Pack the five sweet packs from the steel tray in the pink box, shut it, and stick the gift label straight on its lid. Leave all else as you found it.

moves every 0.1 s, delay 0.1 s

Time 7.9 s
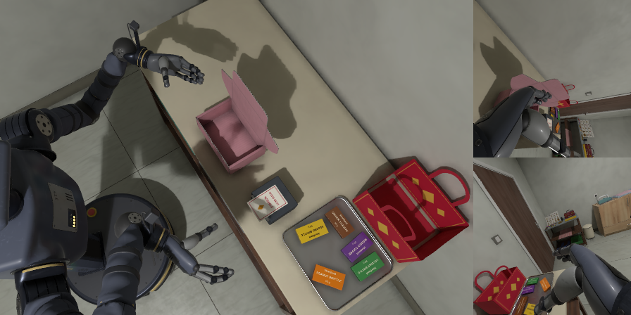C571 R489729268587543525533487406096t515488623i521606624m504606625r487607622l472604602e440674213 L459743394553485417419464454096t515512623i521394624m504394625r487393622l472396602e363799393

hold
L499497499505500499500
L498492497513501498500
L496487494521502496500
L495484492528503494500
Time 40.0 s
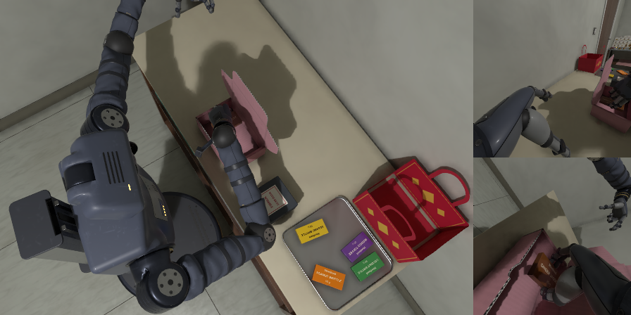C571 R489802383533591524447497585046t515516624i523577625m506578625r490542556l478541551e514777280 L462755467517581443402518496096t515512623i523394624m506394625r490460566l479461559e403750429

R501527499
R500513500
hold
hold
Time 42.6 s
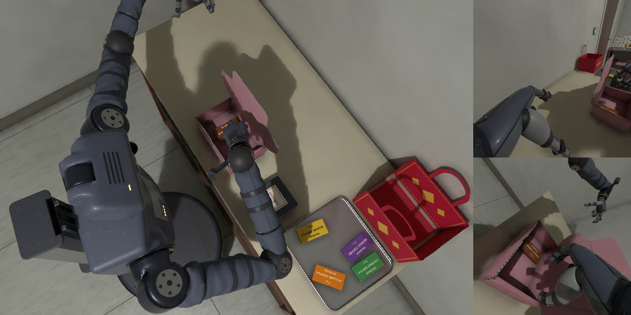C571 R505779354533592522450497587064t515507625i524586625m506586625r490540566l478539560e528768257 L462755467517581443402518496096t515512623i523394624m506394625r490460566l479461559e403750429

R533486447499503501500
R535488448499503501500
R537492449499503501500
R539497450499503501500
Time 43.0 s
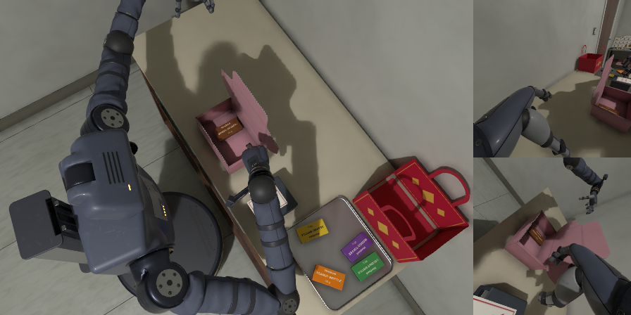C571 R520773332533592520454497589064t515507625i524586625m506586625r490540566l478539560e529764232 L462755467517581443402518496096t515512623i523394624m506394625r490460566l479461559e403750429

R541503452499503501500
R543510455
R545516458499502501500
R546520461499503501500
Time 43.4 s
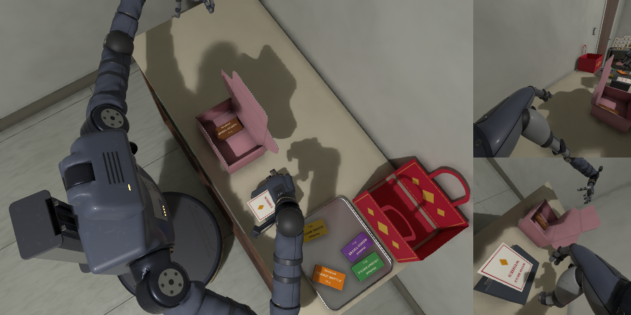C571 R539777312532593519457497590064t515507625i524586625m506586625r490540566l478539560e523761210 L462755467517581443402518496096t515512623i523394624m506394625r490460566l479461559e403750429

R546522463499503500500
R544525465499503500500
R542528467499503501500
R535533472
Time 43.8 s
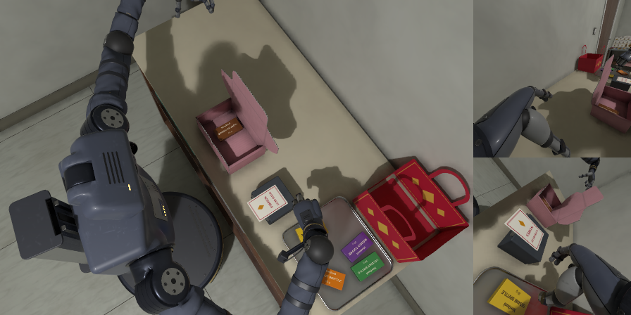C571 R558788296532593516461497592064t515507625i524586625m506586625r490540566l478539560e517761201 L462755467517581443402518496096t515512623i523394624m506394625r490460566l479461559e403750429

R524540481500501500500
R514540489
R505533496
R501521499499501499500
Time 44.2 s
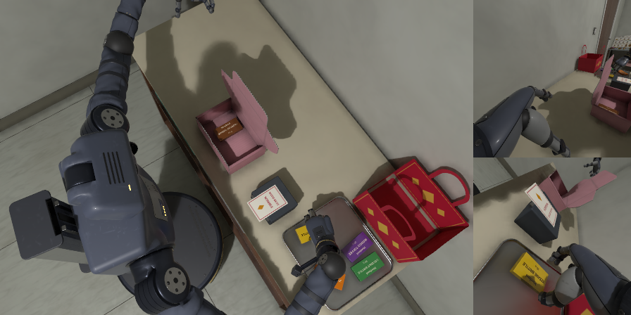C571 R565804290532593516462497592064t515507625i524586625m506586625r490540566l478539560e514765200 L462755467517581443402518496096t515512623i523394624m506394625r490460566l479461559e403750429

R499509500
hold
hold
hold
R500507500t500505500i500495500m500495500
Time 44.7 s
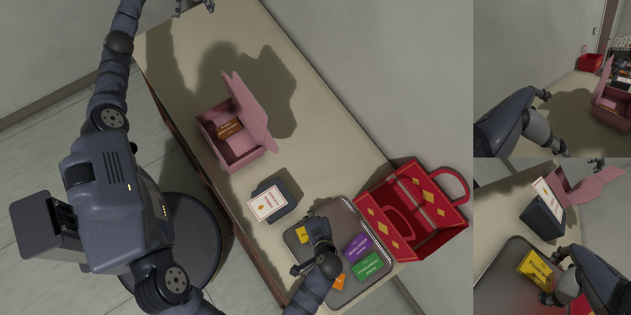C571 R565807290533593515463498593064t515507625i524586625m506586625r490540566l478539560e514766200 L462755467517581443402518496096t515512623i523394624m506394625r490460566l479461559e403750429

R500513500
R500514500i500495500m500495500
R500511500t500504500i500495500m500495500
R500507500t500504500i500499500m500495500
